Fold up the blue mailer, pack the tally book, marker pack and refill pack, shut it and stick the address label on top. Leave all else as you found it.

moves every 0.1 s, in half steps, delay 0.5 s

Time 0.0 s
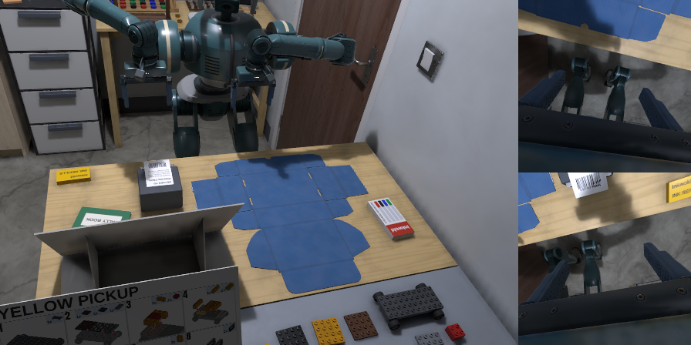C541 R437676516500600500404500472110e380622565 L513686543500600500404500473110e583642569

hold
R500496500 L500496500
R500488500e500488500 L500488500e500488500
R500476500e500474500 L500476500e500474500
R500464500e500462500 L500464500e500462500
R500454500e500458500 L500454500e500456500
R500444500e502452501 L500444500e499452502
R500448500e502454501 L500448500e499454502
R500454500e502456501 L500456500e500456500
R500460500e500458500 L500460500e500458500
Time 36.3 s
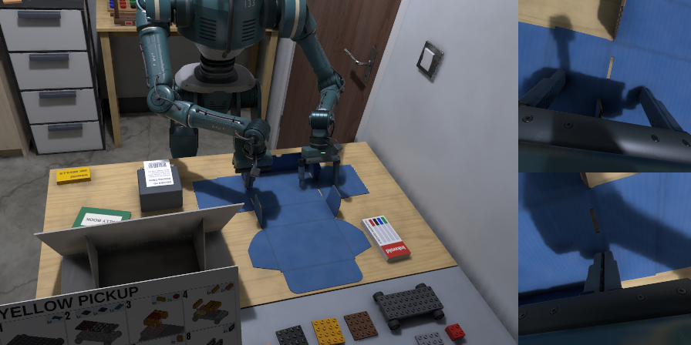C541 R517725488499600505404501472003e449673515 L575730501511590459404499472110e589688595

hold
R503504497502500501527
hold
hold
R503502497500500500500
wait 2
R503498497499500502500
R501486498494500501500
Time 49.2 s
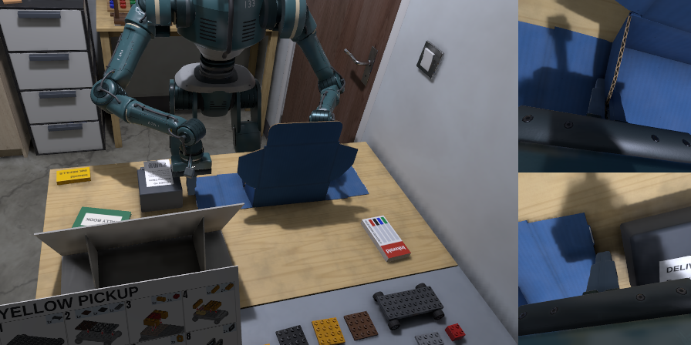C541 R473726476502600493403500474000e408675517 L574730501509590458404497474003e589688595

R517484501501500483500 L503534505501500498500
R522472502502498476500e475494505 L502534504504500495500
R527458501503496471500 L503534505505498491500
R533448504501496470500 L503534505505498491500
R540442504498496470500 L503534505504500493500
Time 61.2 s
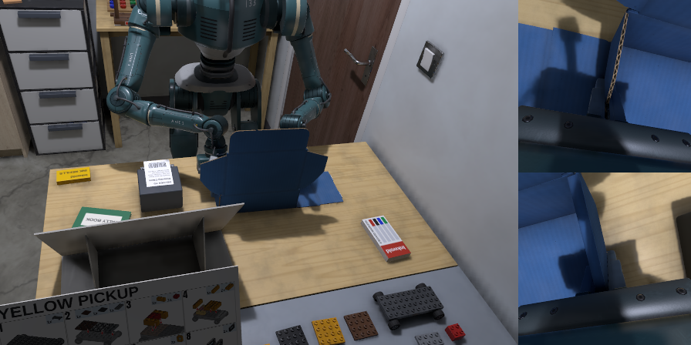C541 R493729478508593465402501479010e417682521 L550730490509591459402500478003e575694579

L500452518504498501500
L502426530506498502500
L507414536507498501500
L532428531512498502500
L562456525517498504500
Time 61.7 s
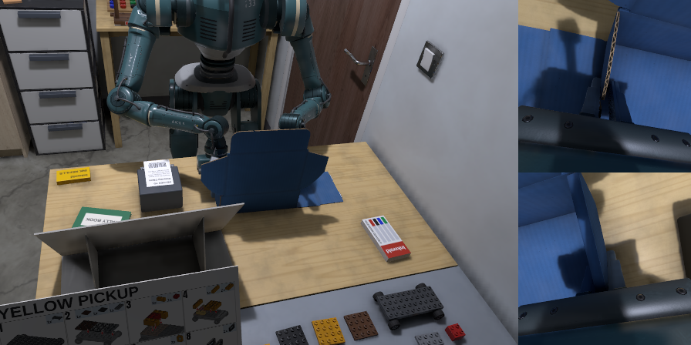C541 R493729477509594466403501477009e418682521 L549728490509591459402500479018e575694579

L590486519522498505500
L605504513522500505500
L610512510522500505500
L610514510523500506500
L608520510522500505500
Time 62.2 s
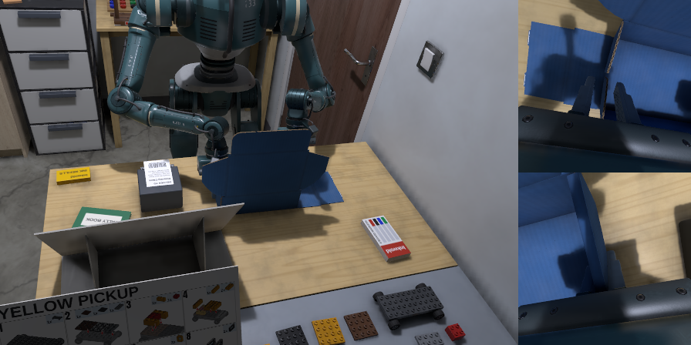C541 R493729477508594466403500477009e418681520 L553710498508593465403500477030e578692578

L604530512520500504500
L586548511514500501500
L565560509509500502500
L542560506
L525546505
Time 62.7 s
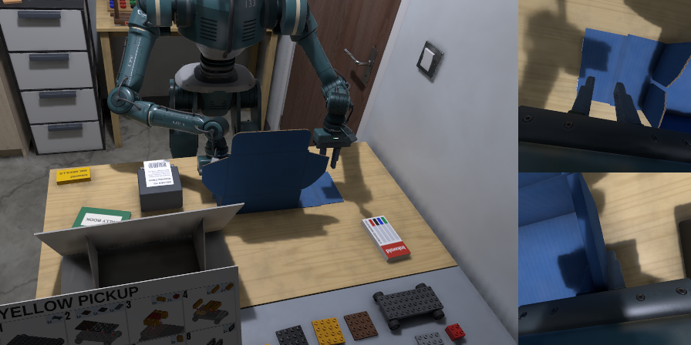C541 R493729477508594466403500477009e418681520 L580711502503599484403500478030e590685580

L510526500
L504510498
hold
hold
hold
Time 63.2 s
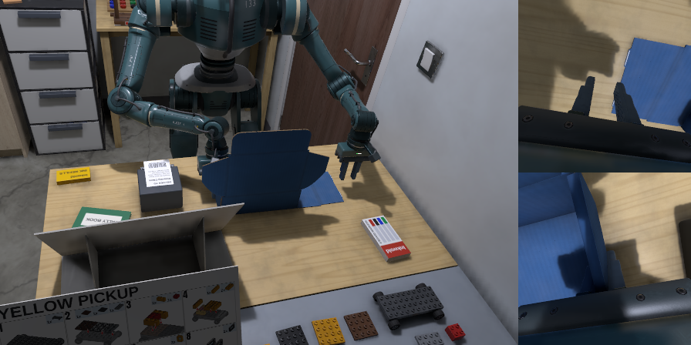C541 R493729477508594466403500477009e418681520 L598724505501600494403500478030e594681582

hold
L501504496
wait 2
L500502497
hold
L500504497
R499522494495500496500 L499514502498496499500
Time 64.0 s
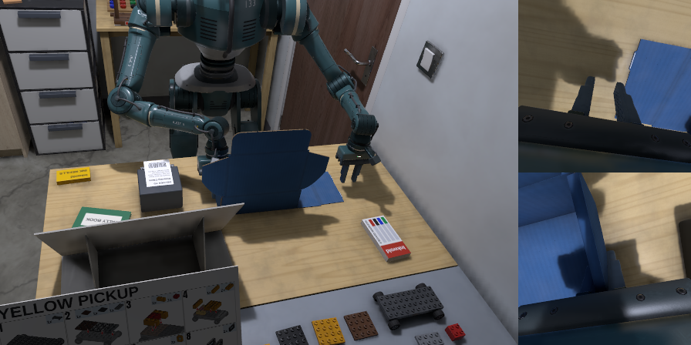C541 R493729477508594466403500477009e418681520 L599726505502600493403500478030e594681583

R499522494496500492500 L497524503498494499500
R499522494498502490500 L495526503
R499522494498502490500 L493520499
L488512496
L487506494
L488498493498500506500
L488490493496500512500
R501522496494500501500 L485480493492502519500
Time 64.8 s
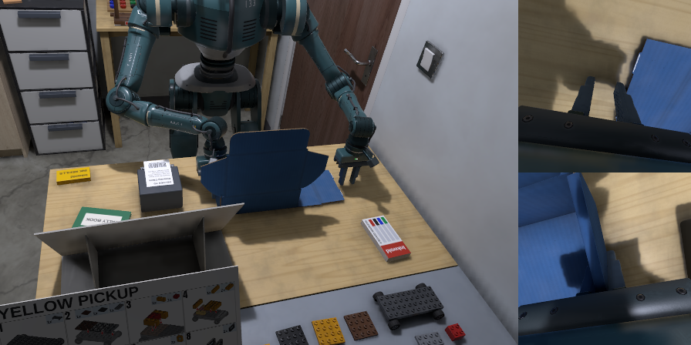C541 R493729477512594467403504477009e417681521 L598729505502600492403500475030e593683584

R501522496493500505500 L481472492488504524500
R501522496494500508500 L473460489486504527500
R501522496492500506500 L467450486486504527500
L459444484485504524500
R501522496494500501500 L448444481485504521500
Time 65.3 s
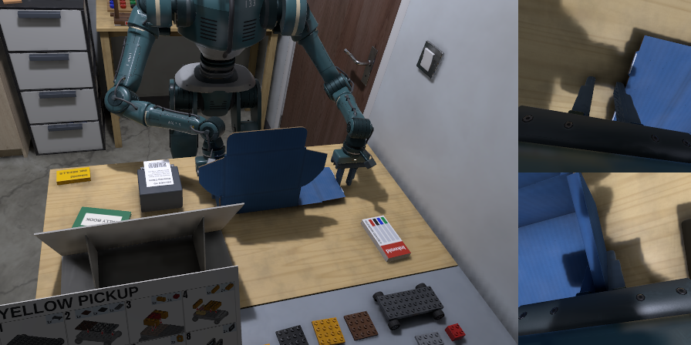C541 R493729476514593467403506477009e416682521 L596730505499600491403496475029e592684584

L438444478489504514500
L434448477492502504500
L453468482
hold
L497502497
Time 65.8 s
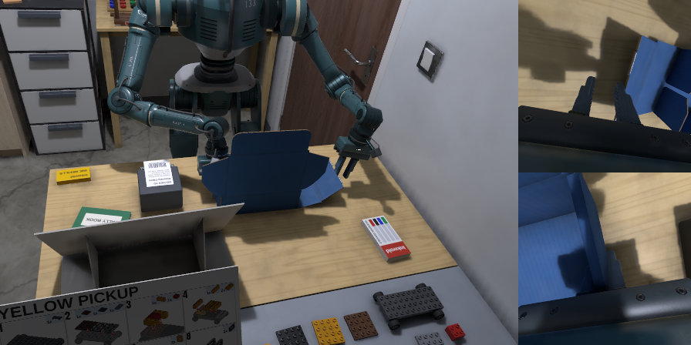C541 R493729476508594466403501477009e418681521 L589718502477595480406473480029e593684586

hold
L497502495499500502540
L488498490493500499540
L475494483487500497540
L448494475484502497536
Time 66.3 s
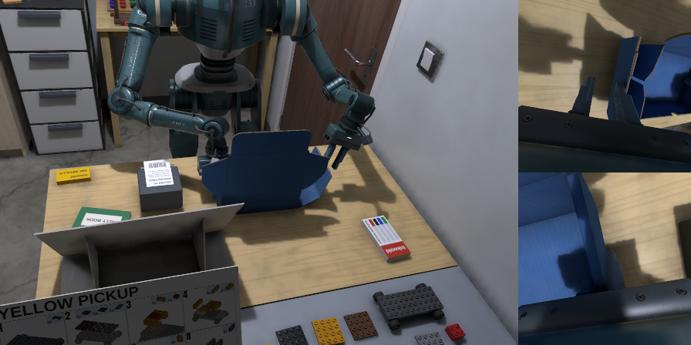C541 R493729476508594466403500477009e418681520 L578707499473592474407467483030e591685583

L424498469483502499500
L416508467483502499500
L422518470484502500500
L435528475487502500500
L447536480490500500500
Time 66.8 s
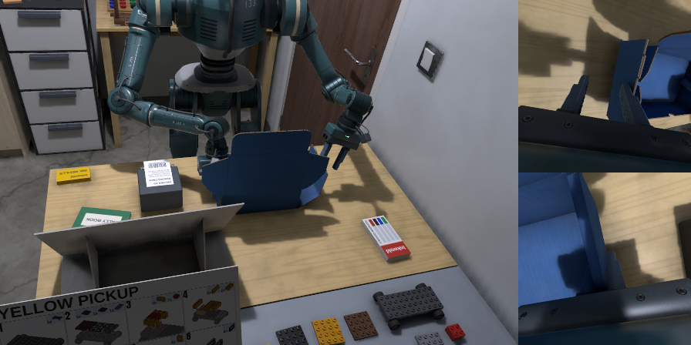C541 R493729476508594466403500477009e418681520 L575706497473591469407467484051e590686583

L466538488495500496500
L482536493
L493524496
L497512497501498498500
L501504498
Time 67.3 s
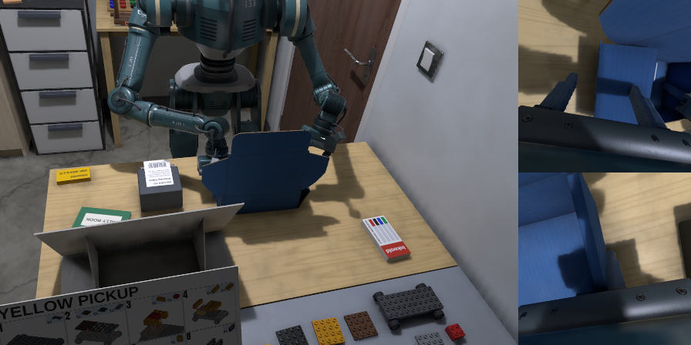C541 R493729476508594466403500477009e418681520 L556708491473586456407466491078e581691582

hold
hold
hold
L487508497504496485472
L476514498509488474500
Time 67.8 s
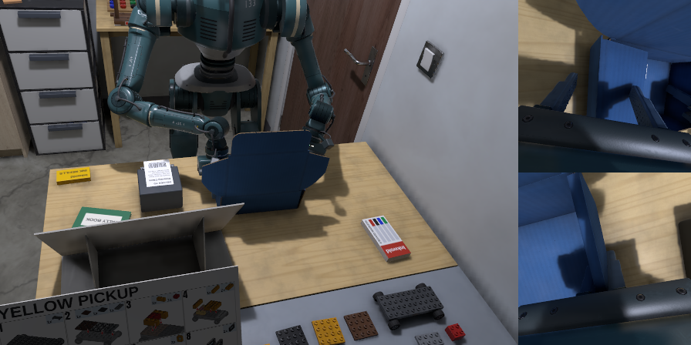C541 R493729476508594466403500477009e418681520 L551714489475585454406467491078e578694583

L474528500511486468500
L486544501512486469500
L497556503514488473500
L502556504513490477500
L506544502507494485500
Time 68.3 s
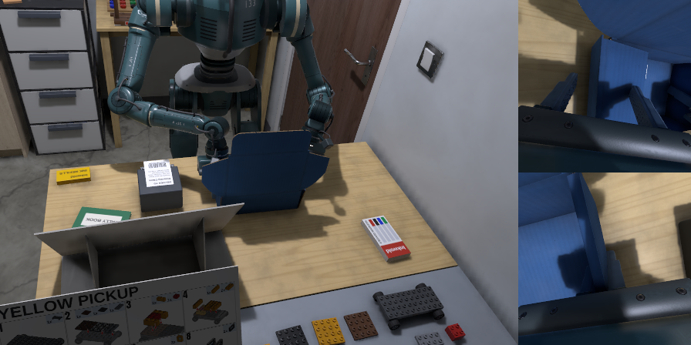C541 R493729476508594466403500477009e418681520 L550715489478586455405471489074e577694583

L509530502502498491500
L509518502501498496500
hold
hold
hold
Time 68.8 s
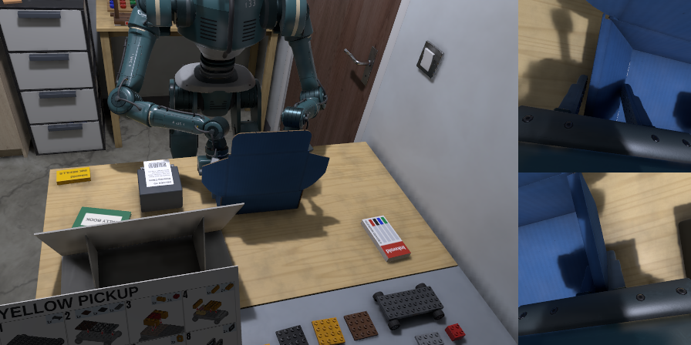C541 R493729476508594466403500477009e418681520 L547724490505593463403496476050e571695577

L506502499502500501460
L510502500502500501460
L514502501500500500461
L513502500
L517502501
L514504499
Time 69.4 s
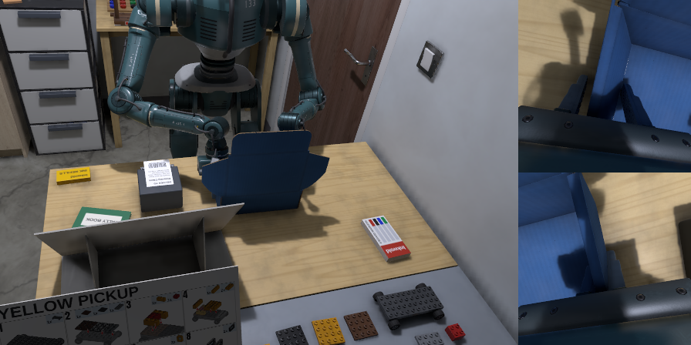C541 R493729476508594466403500477009e418681520 L548728491510593464403500475050e570695578

L507504498
hold
hold
L500514497501500498495
L501524498501500498495
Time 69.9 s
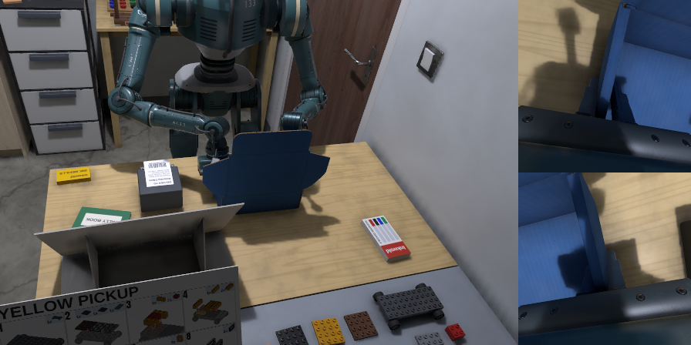C541 R494729476508594466403500477009e419681520 L550728491508593463403498475014e572695579

L501536498501500498495
L501548498
L501554498503498500510
L501554498506498499495
L501552498503498500497
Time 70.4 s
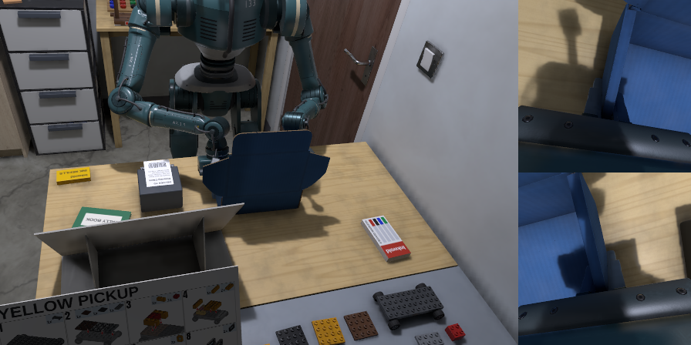C541 R494729476508594466403500477009e419681520 L551728491509593463403500475009e572695579

L503548497500500497491
hold
L503546497500498497497
hold
L504546495497498497500
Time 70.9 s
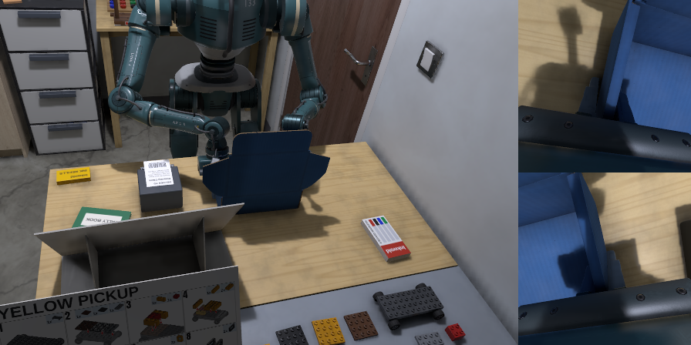C541 R494729476509594466403501477009e419681520 L551730492509593465403500475014e572695579

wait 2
R497516497494500501540 L501538498497498497540
R496510502494500501540 L502532501497498497540
R496506502494502501540 L500528503497498497540
R496502505496502499540 L500524503497498497540
R496492507496500499540 L499512507497500497540
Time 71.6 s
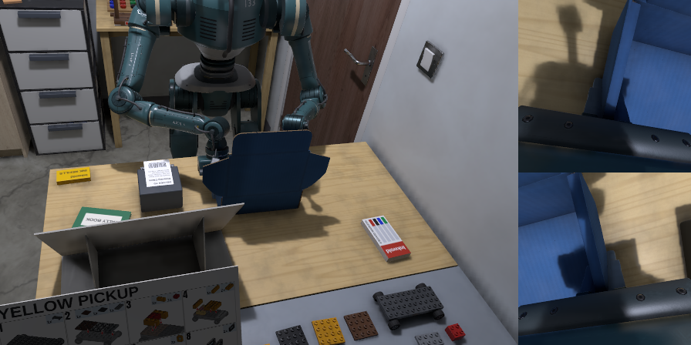C541 R494729476509594466403501477009e419681520 L551730492508593465403500476010e572695579

R497480510496498499540 L496498512494500498540
R499458517496500499540 L493474518494500498540
R497438523498500499540 L492448522494500498540
R494422529502494501540e490478481 L493424528491500498540
R492412532503488503533 L495416532488500498533
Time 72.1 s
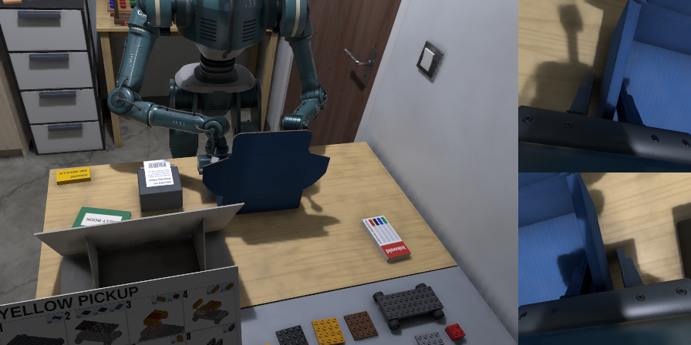C541 R493728477508593465403500478041e418682521 L551730492509594466403500475037e572695579

R491404534503484505500 L510412532485502496500
R485402531503482505500 L530414530481502495500
R467416515505476507500e474450469 L549430522481502495500
R449434492508470506500e444422465 L560450515481502495500
R433462468508466509500e421418477 L555468506484502495500
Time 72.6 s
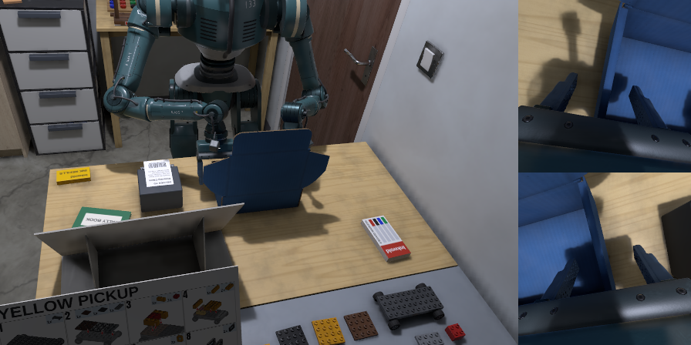C541 R492716482509593464403500476086e415679519 L550720497510592463403500475082e573695582

R426484455510464510500e422440498 L540482502488502498500
R421498448511464509500e430460513 L523492501
R421502446509464508500 L507498501498500499500
R419502444508464509500
R419502444508464509500
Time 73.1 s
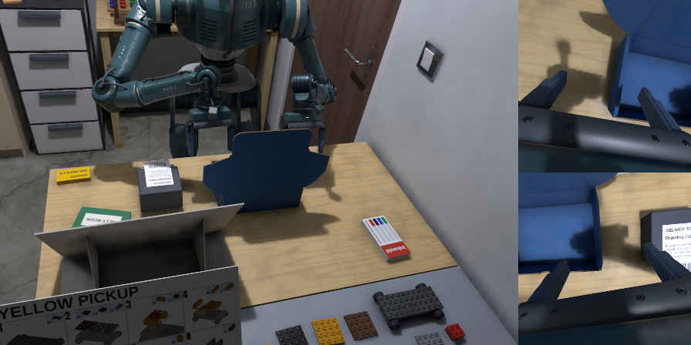C541 R485693487511594469410496457110e409667511 L558700504512585449403500477106e582692589

R419500444506464508500
R421502446506464508500
R421502446508464509500
R419502444508464509500
R418500446508464509500
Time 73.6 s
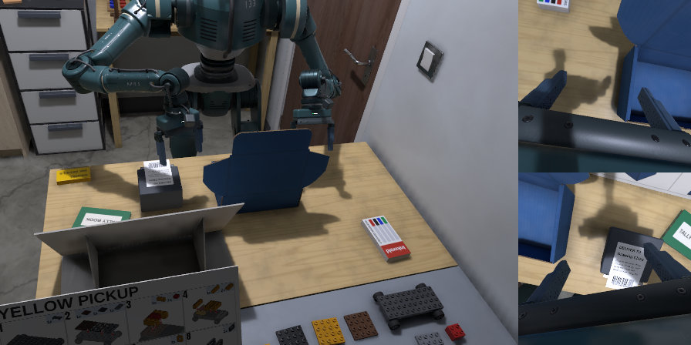C541 R465691475511597480429494430110e391656514 L564698504513582444403500478106e586690593

R418500446505464509500
R419500444505462509500
R421506446507464511500
R424522448508466509500
R430544453506468508500
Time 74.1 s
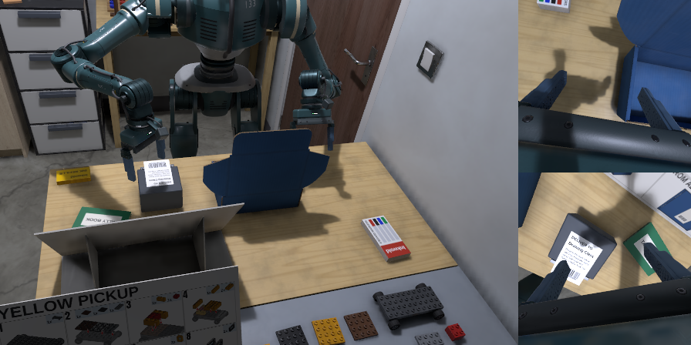C541 R444691460509599490455495411110e385650516 L564698504513582444403500478106e586690593

R451572468503476505500
R474594484500488503500
R491600495
R500592500499498502500
R502572501
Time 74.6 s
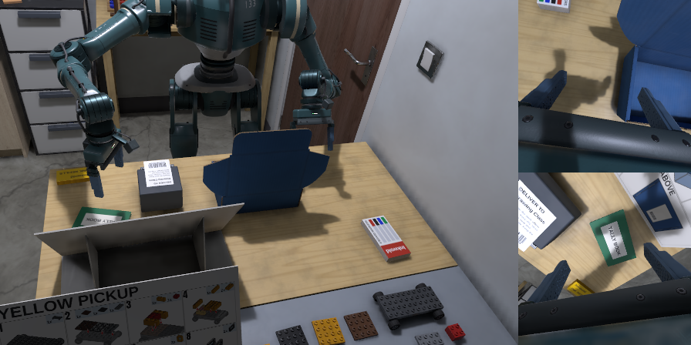C541 R423693446503600499486499401110e387646513 L564698504513582444403500478106e586690593

R502550501
R499526502
R500510500
hold
hold
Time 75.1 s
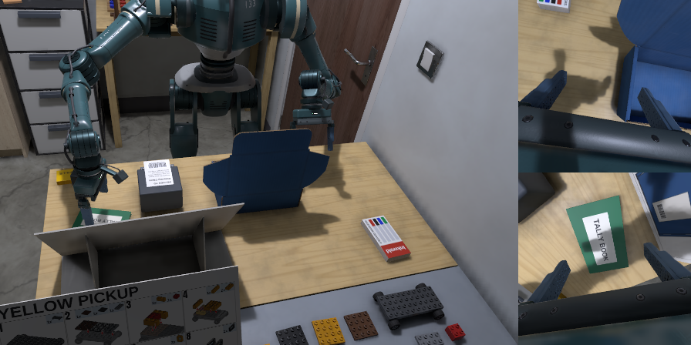C541 R416714441500600501497501400110e392653512 L564698504513582444403501478106e586690593

hold
hold
R499498502 L502500501
L500500503
hold
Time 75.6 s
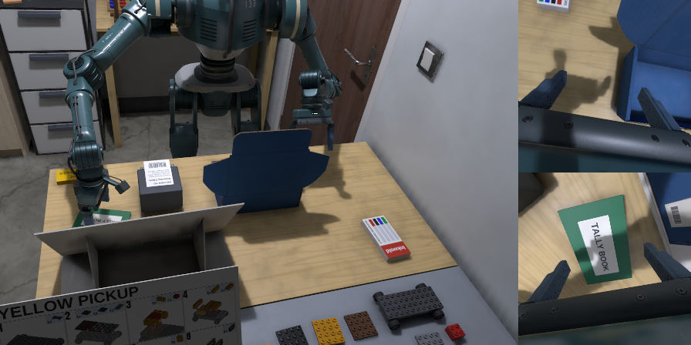C541 R416721441500600500498500400110e394656512 L564698504513582444403500478106e586690593

hold
L500500500
hold
R500512503
R502532507500502500500
R504544508
R505542507
R503528503
